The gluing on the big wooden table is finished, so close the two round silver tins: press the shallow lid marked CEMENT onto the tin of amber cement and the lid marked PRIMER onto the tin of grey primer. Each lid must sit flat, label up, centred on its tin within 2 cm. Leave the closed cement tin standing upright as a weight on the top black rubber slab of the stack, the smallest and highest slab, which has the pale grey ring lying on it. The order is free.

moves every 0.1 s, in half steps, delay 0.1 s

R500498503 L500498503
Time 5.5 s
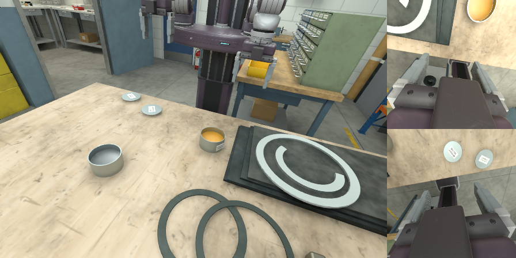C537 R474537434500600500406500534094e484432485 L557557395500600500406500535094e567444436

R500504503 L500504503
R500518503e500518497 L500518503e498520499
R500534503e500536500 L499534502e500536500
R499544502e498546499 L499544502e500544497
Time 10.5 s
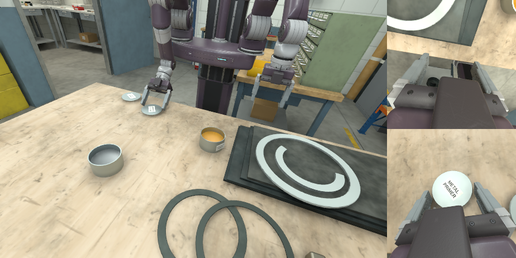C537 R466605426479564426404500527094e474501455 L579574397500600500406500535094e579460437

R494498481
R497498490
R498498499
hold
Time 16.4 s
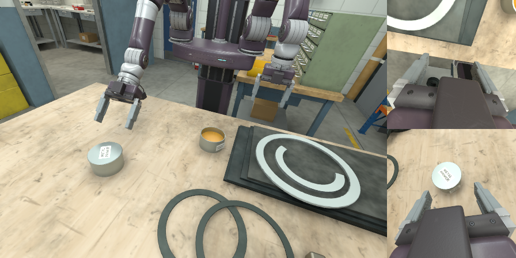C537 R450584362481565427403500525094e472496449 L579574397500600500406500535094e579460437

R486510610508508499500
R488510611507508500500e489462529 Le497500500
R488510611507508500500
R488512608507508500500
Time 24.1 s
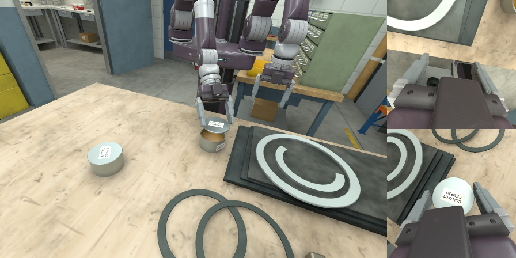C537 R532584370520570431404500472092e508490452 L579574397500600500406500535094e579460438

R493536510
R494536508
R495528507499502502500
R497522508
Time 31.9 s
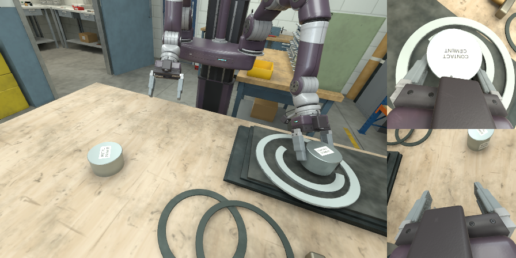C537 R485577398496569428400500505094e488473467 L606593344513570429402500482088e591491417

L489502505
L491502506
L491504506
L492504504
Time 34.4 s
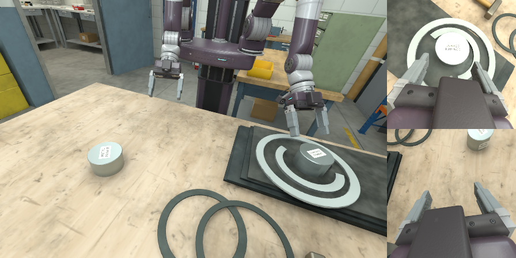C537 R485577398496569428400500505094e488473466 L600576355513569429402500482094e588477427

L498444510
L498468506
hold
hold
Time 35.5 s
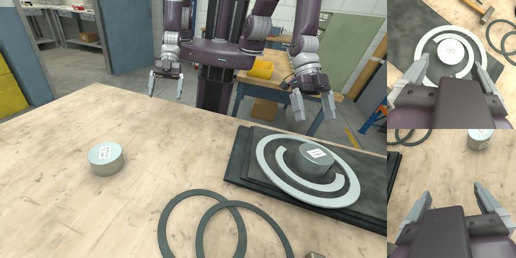C537 R485577398496569428400500505094e488473466 L600566357513570429402500482094e587467435

done
